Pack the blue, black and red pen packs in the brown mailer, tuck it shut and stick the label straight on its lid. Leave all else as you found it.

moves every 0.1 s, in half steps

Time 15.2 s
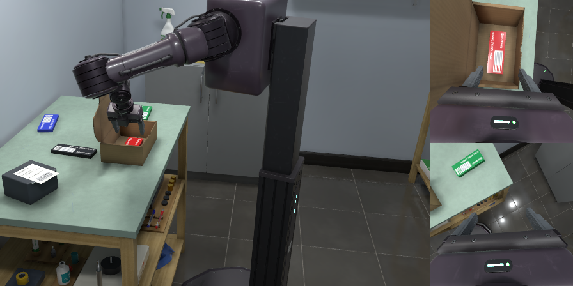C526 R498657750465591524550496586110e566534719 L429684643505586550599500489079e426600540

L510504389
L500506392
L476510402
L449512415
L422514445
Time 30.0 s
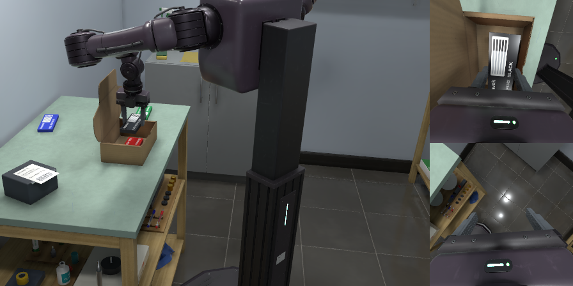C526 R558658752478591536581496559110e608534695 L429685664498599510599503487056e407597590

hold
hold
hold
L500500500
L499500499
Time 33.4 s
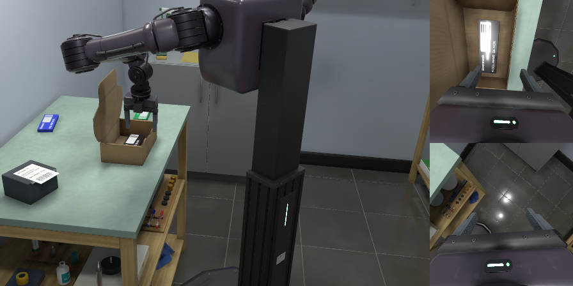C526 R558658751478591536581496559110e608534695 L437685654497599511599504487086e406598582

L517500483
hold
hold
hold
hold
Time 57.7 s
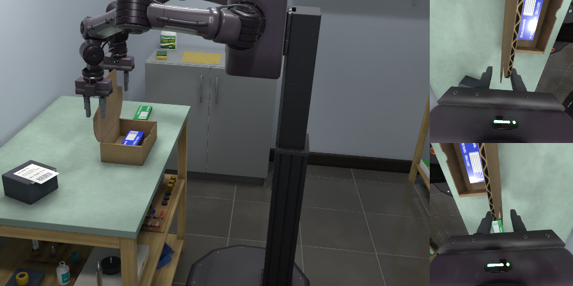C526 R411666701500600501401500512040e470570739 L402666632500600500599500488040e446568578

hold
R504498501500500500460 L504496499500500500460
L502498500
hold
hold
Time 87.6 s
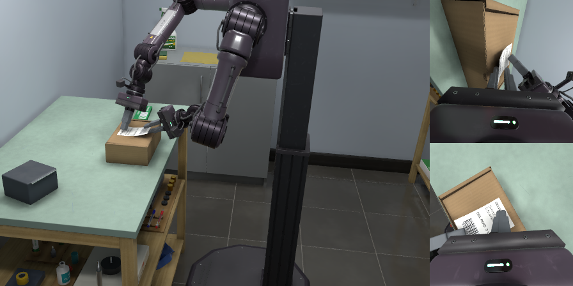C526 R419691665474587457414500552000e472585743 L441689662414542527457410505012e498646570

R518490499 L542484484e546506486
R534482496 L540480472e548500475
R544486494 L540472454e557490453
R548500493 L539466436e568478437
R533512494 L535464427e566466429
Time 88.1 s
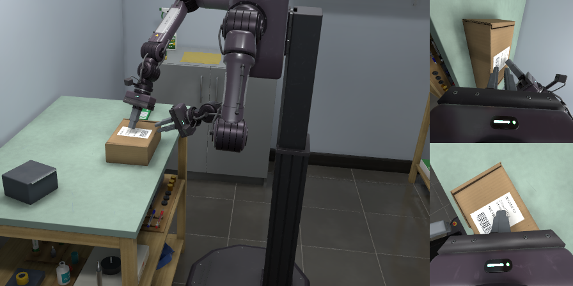C526 R427690664474587457415500552000e474583747 L452682652414543527457410505012e514645560

R518518497e502520502 L532464429e543460435
R506512499e502518500 L519478458
R504502501e502508502
R516490499e508506511 L500500502
R534482498
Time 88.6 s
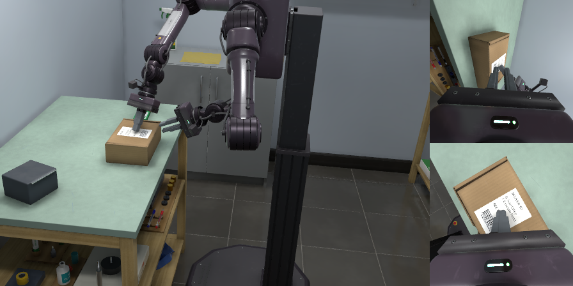C526 R430692664474587457415500552000e475586748 L456678642414542527457410505012e520639551

R546486496
R550500493
R537512493
R518518497
hold
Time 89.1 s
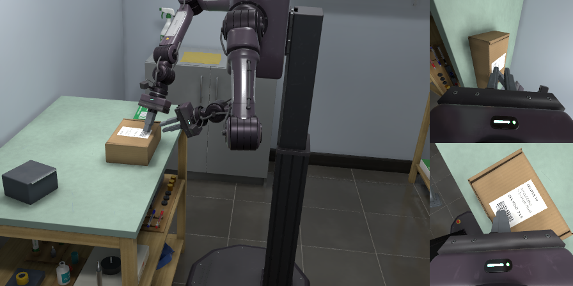C526 R440692662474587457415500552000e477588751 L456678642413542527457410505012e520639551

R502504500
hold
hold
R501466518500504500540 L481494471500500500540
R503434540500508500540 L459488444500500500540
R504440566500514500540 L452486436500500502540
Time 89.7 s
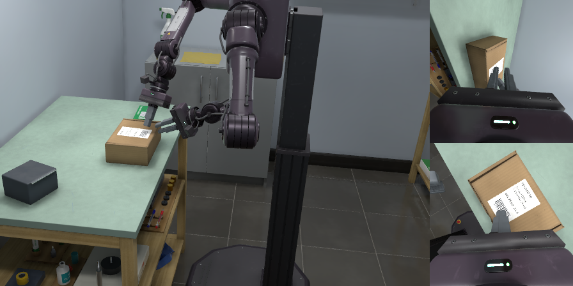C526 R440685667473586458416500555000e481583756 L452676637414542527457410505012e517634546

R507466592498520500540 L454488435500500500540
R505480605498522502540 L454486435500500500540
R505482609498522502540e590500561 L457486443500500500540
R505480607498522502540 L476492466500500500540
R508482598498520500540 L492496489500500500540
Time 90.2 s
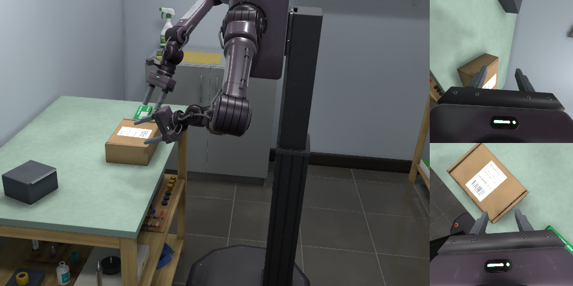C526 R441678694463585463429500570066e503580774 L440674621414542527457410505071e510619533

R505490560500512500540 L502498498500500500539
R504498520500504500529
hold
hold
hold
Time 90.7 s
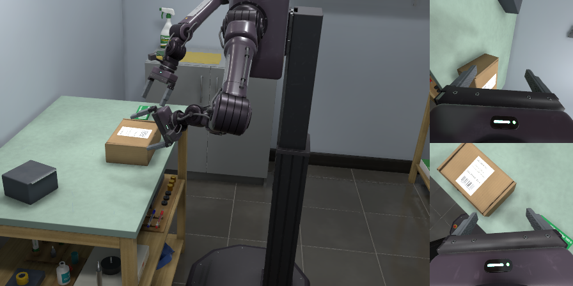C526 R441677702462585465433501574110e510579777 L440674621414542527457410505110e510618533

R502498500
hold
hold
hold
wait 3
R500500500
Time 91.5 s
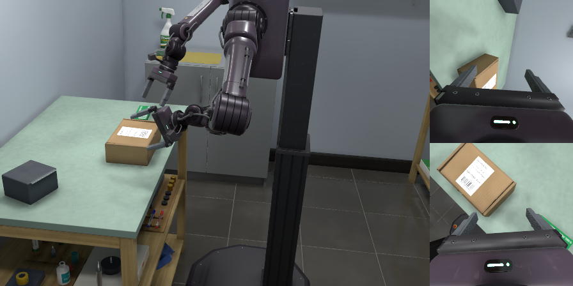C526 R441677702462585465433501574110e510579777 L440674621414542527457410505110e510618533

hold
hold
hold
hold
hold
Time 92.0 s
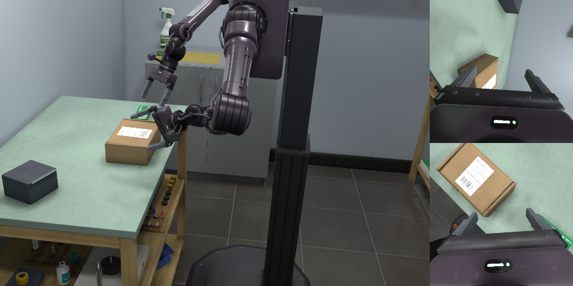C526 R441677702462585465433501574110e510580777 L440674621414542527457410505110e510618533

hold
hold
hold
hold
hold
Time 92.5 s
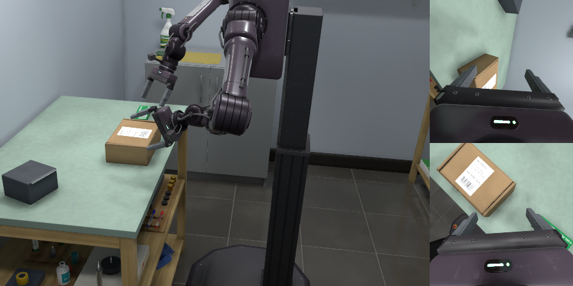C526 R441677702462585465433501574110e510580777 L440674621414542527457410505110e510618533

done
